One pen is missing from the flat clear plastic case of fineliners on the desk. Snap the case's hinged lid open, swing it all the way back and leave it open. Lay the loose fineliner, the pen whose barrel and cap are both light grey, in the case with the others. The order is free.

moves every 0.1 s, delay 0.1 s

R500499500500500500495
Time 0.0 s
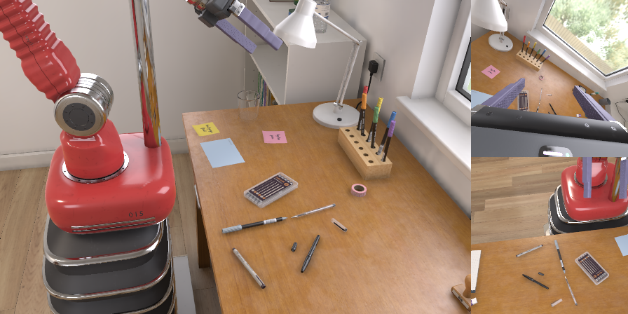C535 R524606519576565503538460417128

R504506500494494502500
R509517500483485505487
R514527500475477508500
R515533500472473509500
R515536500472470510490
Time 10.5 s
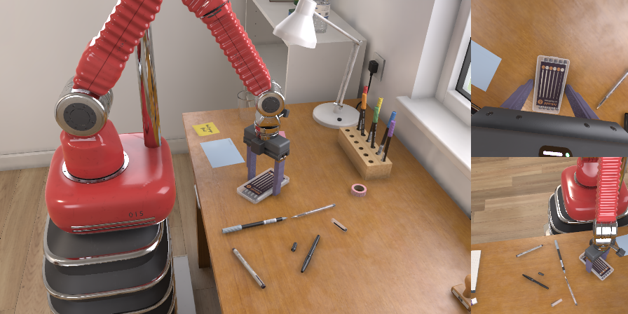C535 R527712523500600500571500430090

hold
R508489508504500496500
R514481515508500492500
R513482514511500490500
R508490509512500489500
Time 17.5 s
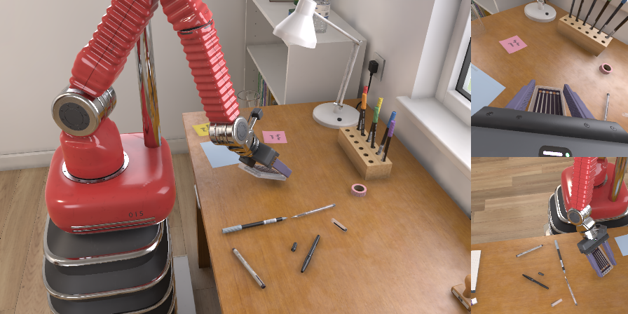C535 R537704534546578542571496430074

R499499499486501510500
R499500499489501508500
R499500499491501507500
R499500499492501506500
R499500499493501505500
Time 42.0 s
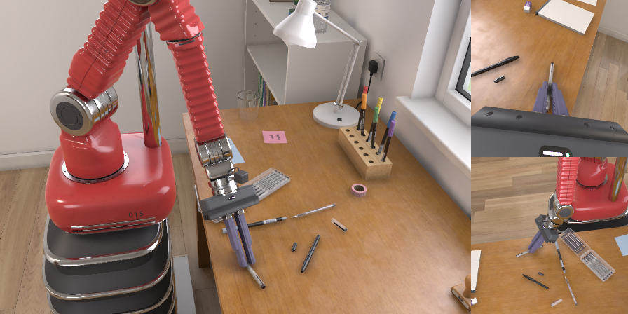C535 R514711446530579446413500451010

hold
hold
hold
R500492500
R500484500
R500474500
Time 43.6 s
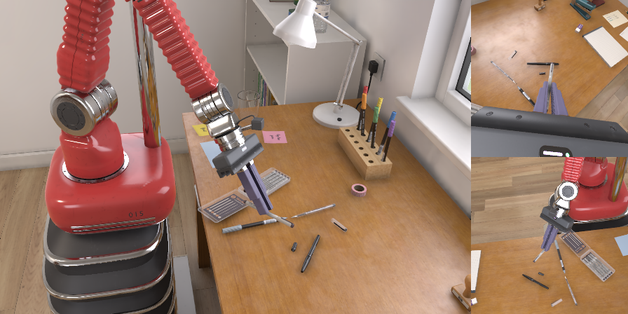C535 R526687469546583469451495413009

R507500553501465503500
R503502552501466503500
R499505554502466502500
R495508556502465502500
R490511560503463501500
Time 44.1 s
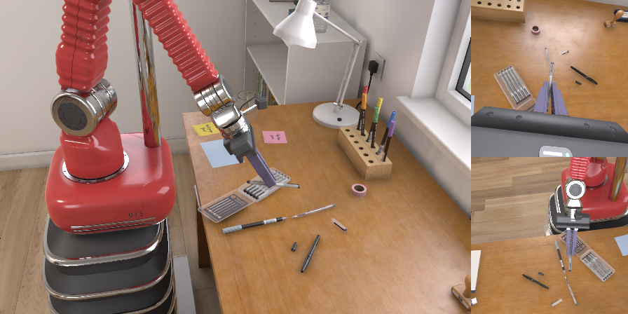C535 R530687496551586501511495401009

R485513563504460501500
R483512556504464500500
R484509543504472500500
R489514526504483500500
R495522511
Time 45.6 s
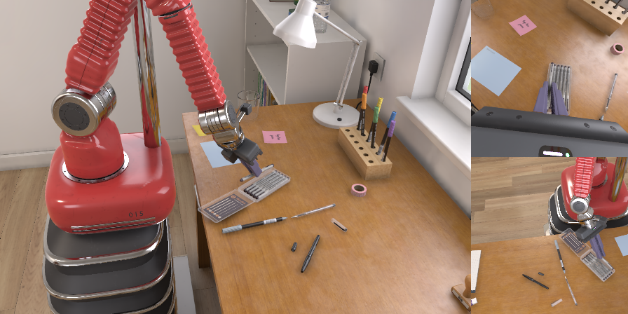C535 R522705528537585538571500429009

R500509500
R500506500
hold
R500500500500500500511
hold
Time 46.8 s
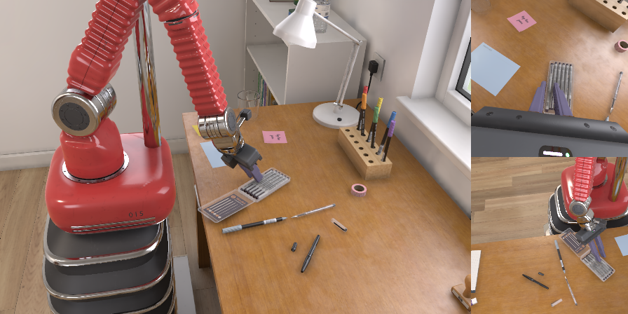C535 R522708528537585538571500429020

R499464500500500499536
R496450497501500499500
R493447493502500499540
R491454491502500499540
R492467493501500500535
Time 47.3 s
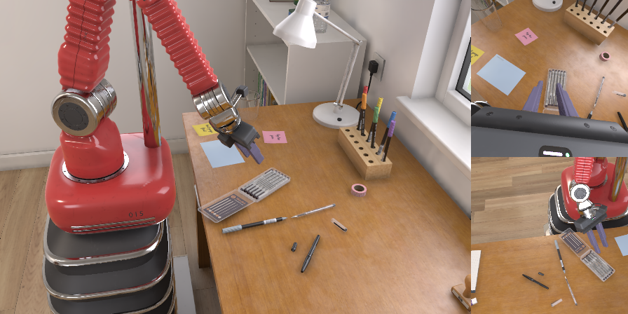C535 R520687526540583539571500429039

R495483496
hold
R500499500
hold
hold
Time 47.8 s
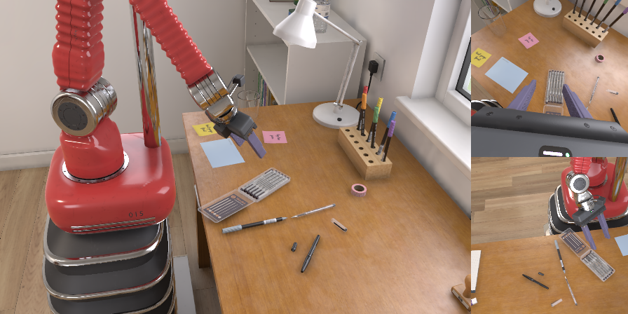C535 R518681525539583539571500429070

hold
hold
hold
hold
hold
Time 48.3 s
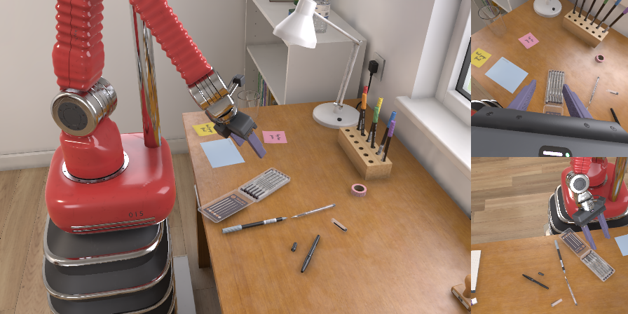C535 R518681525539583540571500429070

hold
hold
hold
hold
hold
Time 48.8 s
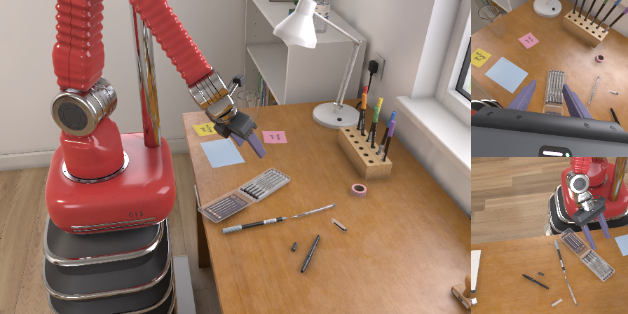C535 R518681525539583540571500429070

done
